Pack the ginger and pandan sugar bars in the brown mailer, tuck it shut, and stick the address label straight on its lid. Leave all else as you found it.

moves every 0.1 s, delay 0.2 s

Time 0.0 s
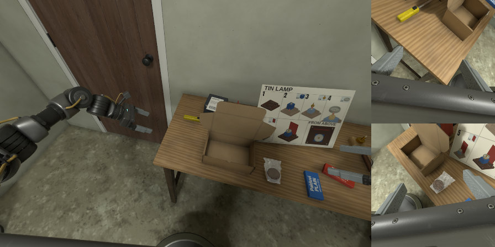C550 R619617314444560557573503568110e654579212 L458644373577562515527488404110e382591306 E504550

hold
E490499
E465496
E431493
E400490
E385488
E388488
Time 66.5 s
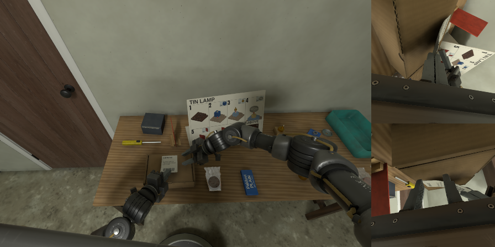C550 R497679344429571498506503400038e587602307 L482674327538550578497417555000e403639236 E506550

L500507496
hold
L500501498499500500500
hold
hold
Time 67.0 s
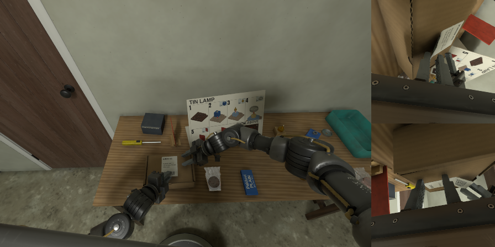C550 R497681344429570498506503400035e586603307 L482679325538558572496423564014e402639238 E506550

hold
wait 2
L500500501
hold
hold
L497496496
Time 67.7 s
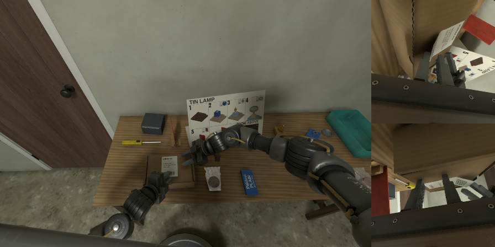C550 R497681344429570498506503400035e586603307 L482679325538558572496423564014e402639238 E506550

L495491492
L497488496
L502488506
L507490524
L510493539
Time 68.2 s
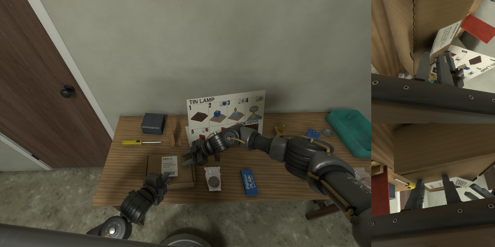C550 R497681344429570498506503400035e586603307 L481676323538558572496423564014e400638237 E506550

L506497550
L501500553
L497504548
L497505538
L498510522
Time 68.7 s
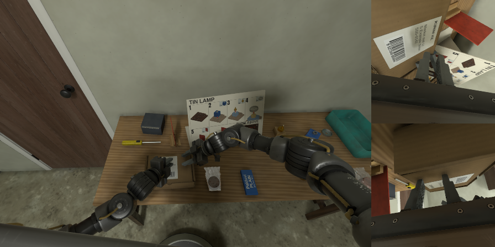C550 R497681344429570498506503400035e586603307 L483673341538558572496423564014e403639252 E506550

L500514509
L500515501
L500511497
L500506489
L501505480
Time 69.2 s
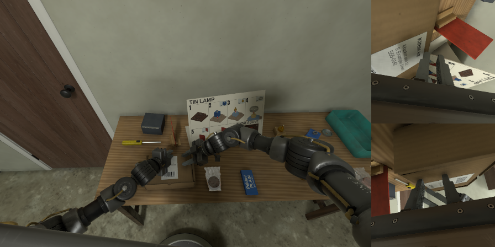C550 R497681344429570498506503400035e586603307 L482678352538558572496423564014e405638260 E506550

L502506471
L502506468
R501504501500500499503 L502506467
L502506467
L503506466e496500479
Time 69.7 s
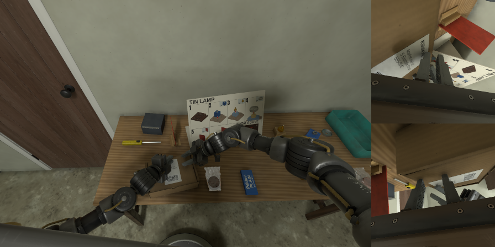C550 R497681344428570497507503400034e586603307 L483679344538557573495422563013e405639253 E506550

L503506466e496500479
L502506468
L502506471
L501506479
hold
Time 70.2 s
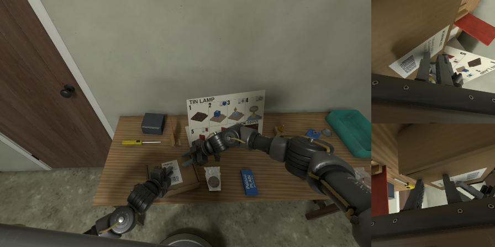C550 R496681344428570497507503400037e586602307 L484679329538556574495422562012e403639241 E506550

hold
hold
hold
L495495490
R502503502 L488484484497501501520
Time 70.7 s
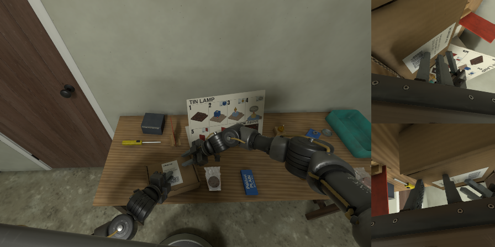C550 R496681344429570497507503400037e586602307 L484679326538556574495422562013e404639239 E506550

R506495502 L478471477
R512485502500501499510 L471465472499500500540
R521471503 L467463468500500500540
R529463501500500499525 L467464467500500500539
R534461501e538474500 L472470471
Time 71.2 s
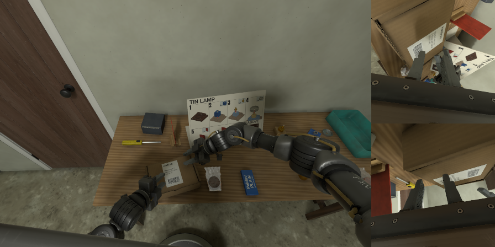C550 R501675344429570498506503400046e592600306 L474666313538559572496424565046e392633229 E506550

R534464501500500500509e535474499 L478478478
R530471502 L487488488
R522478502
R512488501
hold
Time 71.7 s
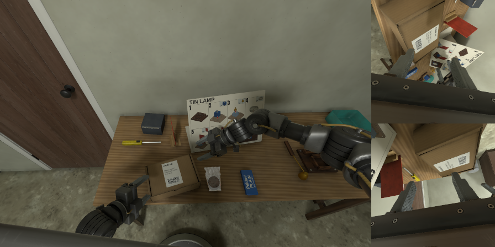C550 R516660345430571498506503400070e608589306 L464657304538559572496424565070e382625221 E506550

hold
L499500500
hold
L504502503500499500495
L512506509500497500500
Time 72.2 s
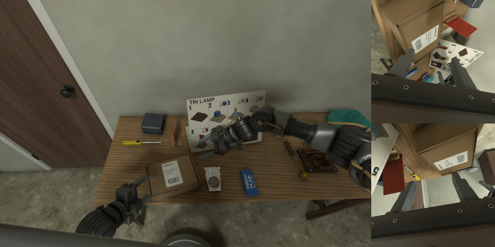C550 R517658345429571498506503400070e609588306 L464657305538559572496424564070e382625221 E506550

L522512516500494500500
L531517523500491500495
L536520527500490500500
L539522529500489500495
L536522528500490500500
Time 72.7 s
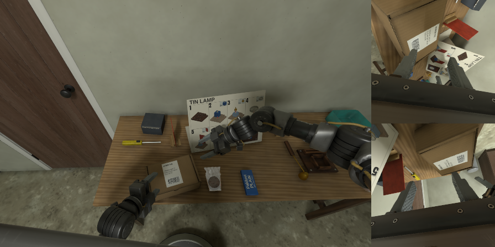C550 R517658345429571498506503400070e609588306 L475663313530558575489424564060e406637220 E506550

L530522524500491500495
L521523517500494500500
L510525509500497500495
L503524503500499500500
L499520501500499500495
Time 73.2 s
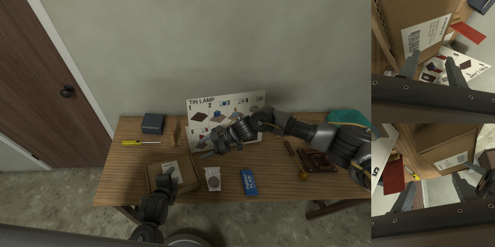C550 R517658345429571498506503400070e608588306 L488673323520558579481423561045e428643224 E506550

L499515499
L499512500499500501495
L499508500
L499500501498500501495e497501503
L500498496e499501499
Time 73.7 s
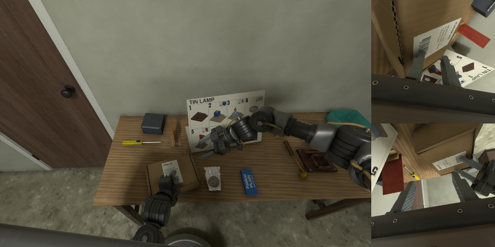C550 R517658346429571498506503400070e608588307 L488678324520557580480423560031e428643226 E506550

L502496490500500500495e502499492
L504499486
L503504490500500500495
L501508496
R500501500 L500508500
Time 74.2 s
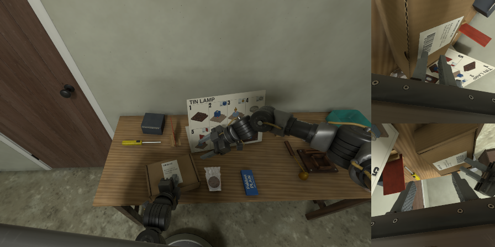C550 R517658345429571498506503400070e609588306 L490678320520558579481423561016e429643223 E506550

L500506501
hold
hold
hold
L495494494
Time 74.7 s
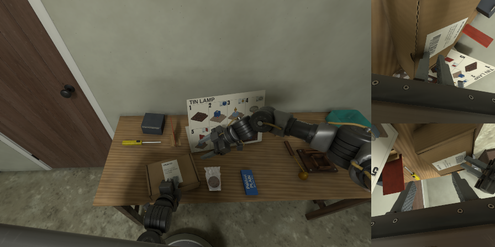C550 R517658345429571498506503400070e609588306 L490680320519558579480423561015e429643223 E506550

L490483486499501500518
L483471474
L479464466500500500540
L475462460
L476464460501499500528
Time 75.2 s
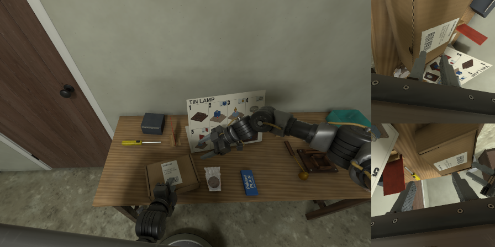C550 R517658345429571498506503400070e609588305 L484670310520559578481424562042e425640213 E506550

L479471466
L484479474500500500500
L490487486
L496495495
hold
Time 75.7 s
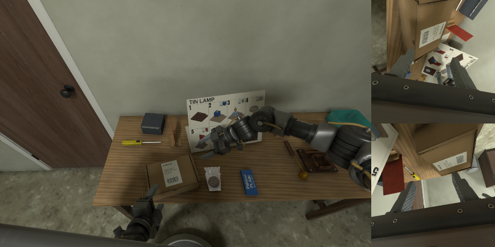C550 R517658345429571498506503400070e609588306 L475657296520559579481424562070e420633198 E506550

L500500500
hold
hold
hold
hold
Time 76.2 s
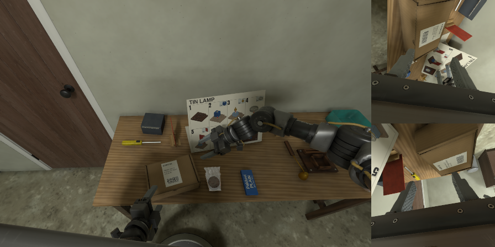C550 R517658345429571498506503400070e609588306 L475657295520558579481424562070e420632196 E506550

hold
hold
hold
hold
hold
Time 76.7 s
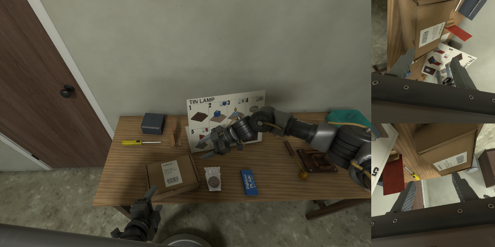C550 R517658345429571498506503400070e609588306 L475657295520558579481424562070e420632196 E506550

done
